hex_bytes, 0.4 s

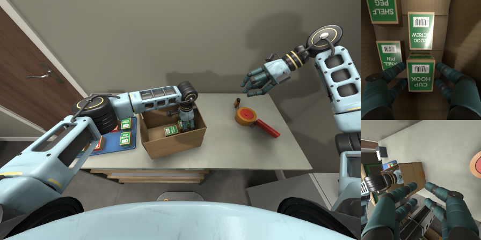R 272 332 383, -62 79 1, 79 62 -1, 14, tips 19 -15 131, 19 15 131, -19 15 131, -19 -15 131. L 25 544 355, 0 100 1, -27 0 96, 56, tips 19 36 131, 19 -36 131, -19 -36 131, -19 36 131. Base. Head 0 55. Camera 615, 0 82 57, 100 0 0

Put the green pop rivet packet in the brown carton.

800800800800800800DFD80080080080080080080080080080080080082380633480B8027E37A780080E801800800800800800800800800800800800800800800
